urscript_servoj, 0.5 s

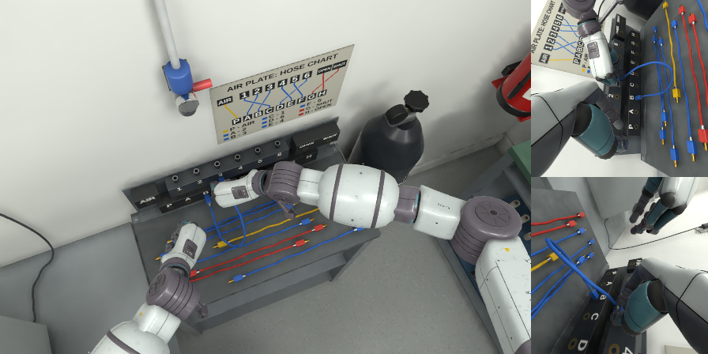R joints 75 27 -82 81 64 -27 -48, 822 62 912, 64 6 -77, -2 100 5, 0, tips 23 43 152, 24 72 154, 9 55 80. L joints 53 54 -58 114 25 -53 2, 703 232 958, 49 34 -80, -63 78 -5, 6, tips 22 -39 153, 23 -77 155, 9 -54 93. Torso joints 548. Base. Camera 347 153 2059, 36 -17 -92, -37 -93 2
servoj([1.3058, 0.4771, -1.4346, 1.4207, 1.1230, -0.4759, -0.8399]) # right
rq_move(255) # right
set_thumb([0.023, 0.043, 0.152]) # right
set_index([0.024, 0.072, 0.154]) # right
set_middle([0.009, 0.055, 0.080]) # right
servoj([0.9284, 0.9499, -1.0130, 1.9942, 0.4348, -0.9170, 0.0262]) # left
rq_move(242) # left
set_thumb([0.022, -0.039, 0.153]) # left
set_index([0.023, -0.077, 0.155]) # left
set_middle([0.009, -0.054, 0.093]) # left
set_torso([0.548])
set_base([0.000, 0.000, 0.0000])

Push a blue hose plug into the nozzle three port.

servoj([1.3035, 0.4872, -1.4273, 1.4452, 1.0994, -0.4869, -0.8169]) # right
rq_move(251) # right
set_thumb([0.023, 0.041, 0.152]) # right
set_index([0.024, 0.073, 0.155]) # right
set_middle([0.009, 0.054, 0.080]) # right
servoj([0.9281, 0.9504, -1.0127, 1.9958, 0.4341, -0.9177, 0.0269]) # left
set_index([0.024, -0.077, 0.155]) # left
set_base([0.000, 0.000, 0.0002])
